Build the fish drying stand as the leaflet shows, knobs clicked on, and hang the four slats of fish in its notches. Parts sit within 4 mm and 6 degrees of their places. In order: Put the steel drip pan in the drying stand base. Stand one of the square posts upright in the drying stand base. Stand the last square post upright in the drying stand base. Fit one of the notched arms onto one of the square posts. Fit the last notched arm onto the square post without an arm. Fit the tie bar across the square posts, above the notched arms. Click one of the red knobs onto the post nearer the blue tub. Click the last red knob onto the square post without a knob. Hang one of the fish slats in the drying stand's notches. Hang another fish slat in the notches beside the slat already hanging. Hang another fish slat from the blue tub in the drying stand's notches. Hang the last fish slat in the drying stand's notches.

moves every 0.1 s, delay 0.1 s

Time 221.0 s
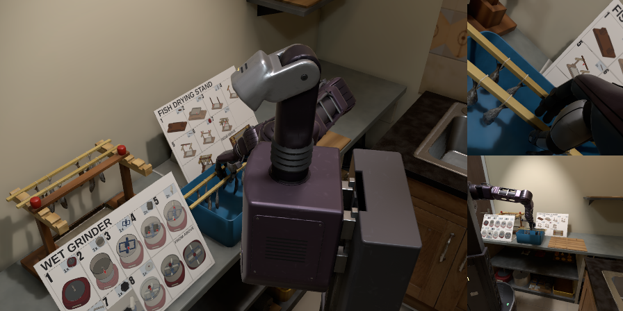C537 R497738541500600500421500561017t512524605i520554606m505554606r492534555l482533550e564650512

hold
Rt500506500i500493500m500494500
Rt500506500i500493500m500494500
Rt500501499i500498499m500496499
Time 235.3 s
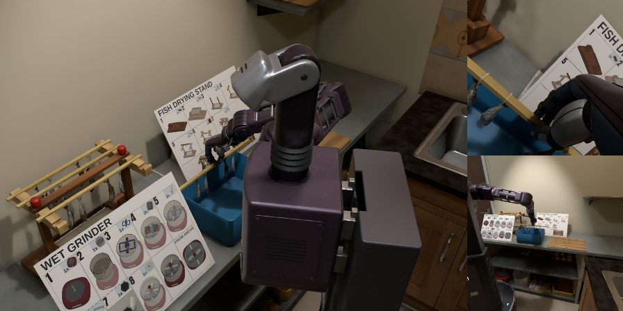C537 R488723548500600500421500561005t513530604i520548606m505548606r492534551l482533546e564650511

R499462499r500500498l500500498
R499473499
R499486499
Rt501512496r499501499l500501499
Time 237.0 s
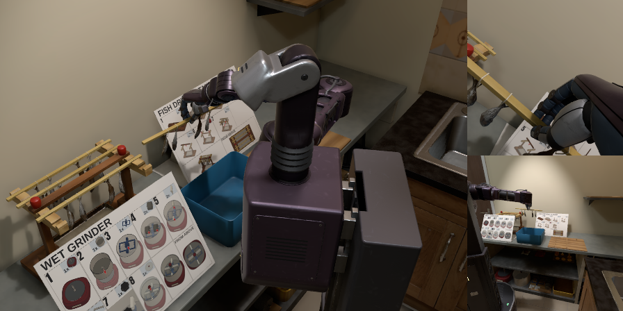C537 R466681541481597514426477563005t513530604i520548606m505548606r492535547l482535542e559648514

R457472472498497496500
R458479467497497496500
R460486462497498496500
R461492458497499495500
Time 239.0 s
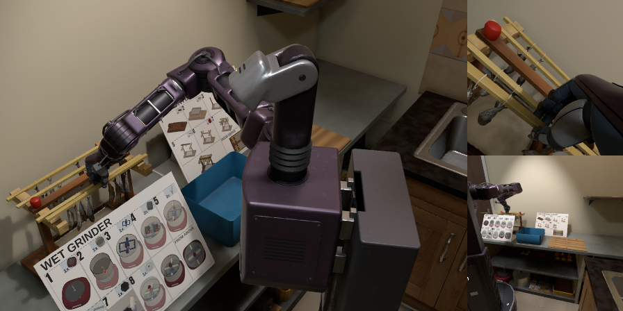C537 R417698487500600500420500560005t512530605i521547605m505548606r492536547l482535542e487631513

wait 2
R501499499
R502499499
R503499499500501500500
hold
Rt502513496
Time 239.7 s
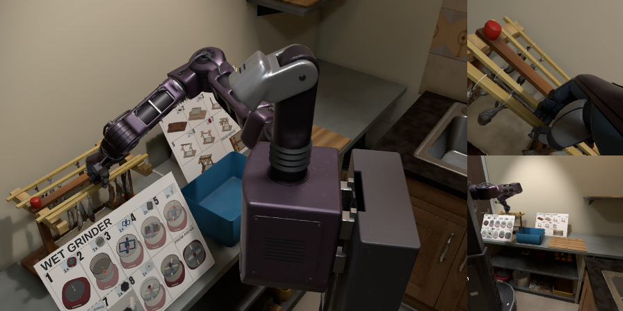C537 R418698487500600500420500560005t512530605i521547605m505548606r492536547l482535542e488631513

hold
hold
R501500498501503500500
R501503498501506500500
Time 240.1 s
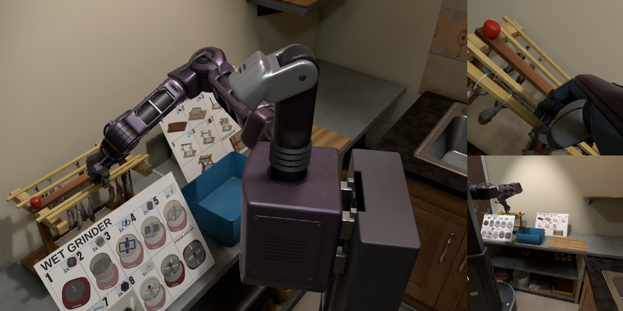C537 R418698487500600500421500561005t512530605i521547605m505548606r492536547l482535542e487631513

R501508498
R500512499500502500500
R501513499
R501513499
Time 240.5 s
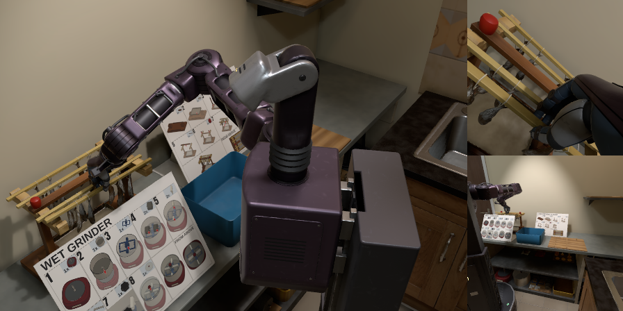C537 R418701487500600500424500565005t512530605i521547605m505548606r492536547l482535542e486633512

R501508498
hold
hold
hold
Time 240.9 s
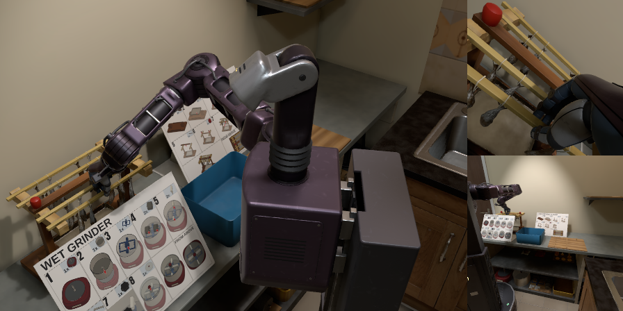C537 R418705487500600500424500565005t512530605i521547605m505548606r492536547l482535542e485634512

Rt501507498i499497499m500496498
Rt499500500i500499500m500499500
Rt500498500i500502500m500502500
Rt500496500i500504500m500504500
Rt500496500i500506500m500507500r500500501l500500501
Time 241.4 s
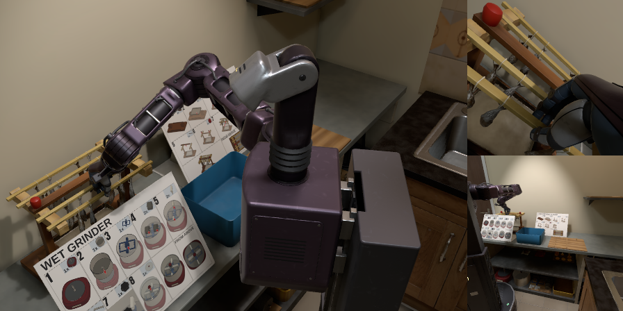C537 R418705487500600500424500565009t512527605i521549605m506549606r492536547l482535542e485634512

Rm500505500r500497503l500499503
Rt501499499i499502500r500498505l501498505
Rm500500499r500499503l500499503
R501494499r500500502
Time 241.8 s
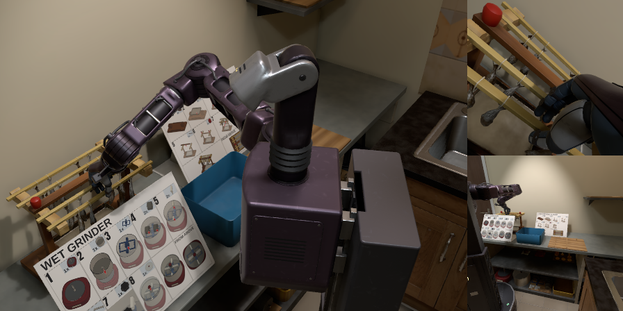C537 R418705487500600500424500565017t512525604i520554605m506555606r492534551l482533546e485634512

R501484499r500500502l500500501
R502472497t500488500i500512500m500511500
R505461495r500500502l500500501
R508454493r500500502l500500501e511478502
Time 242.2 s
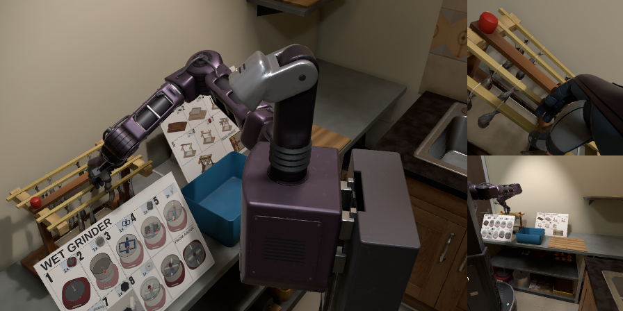C537 R418699487500600500424500565022t513522604i520557605m506557605r492534553l482533547e486632512

R510453491l500500501e511471500
R509458491r500500502l501499502e509466496
R508468492r500500501e507474496
R505479495e506487499
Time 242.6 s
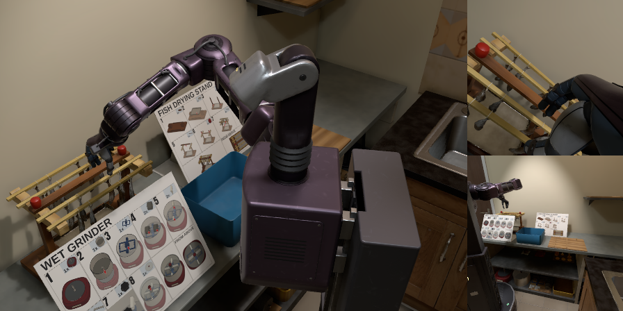C537 R422681484500600500424500565040t513513604i520566605m506565605r492534555l482533549e490621512

Re503496500
hold
hold
hold
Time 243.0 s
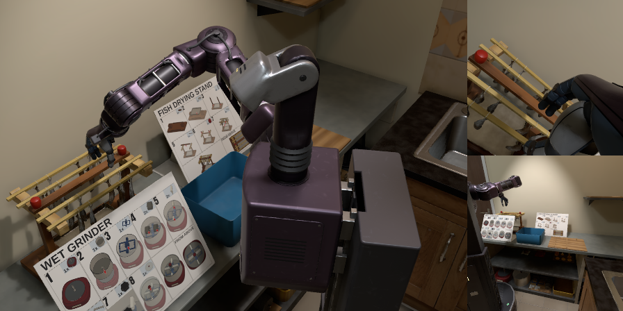C537 R423676483500600500424500565040t513513604i520566605m506565605r492534556l482533550e492618512

R501499498
hold
hold
hold
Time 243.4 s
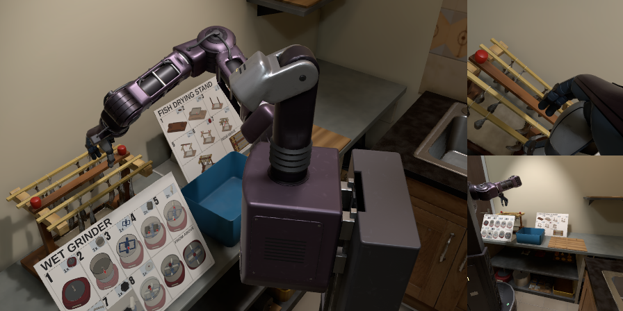C537 R423676483500600500424500565040t513513604i520566605m506565605r492534556l482533550e492618512

hold
hold
hold
hold
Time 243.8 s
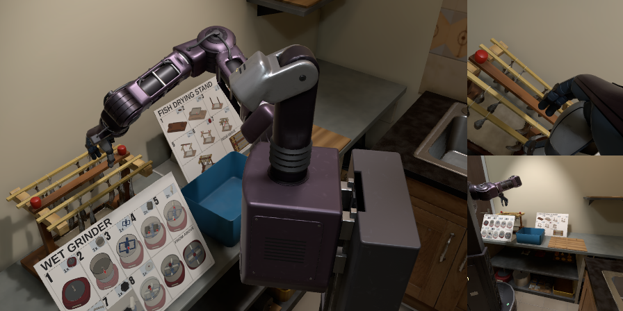C537 R423676483500600500424500565040t513513604i520566605m506565605r492534556l482533550e492618512

hold
hold
hold
hold
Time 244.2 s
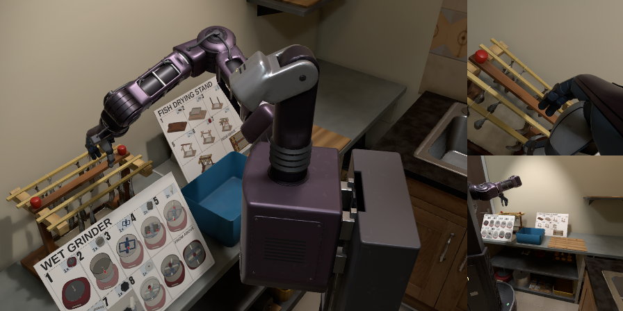C537 R423676483500600500424500565040t513513604i520566605m506565605r492534556l482533550e492618512

done
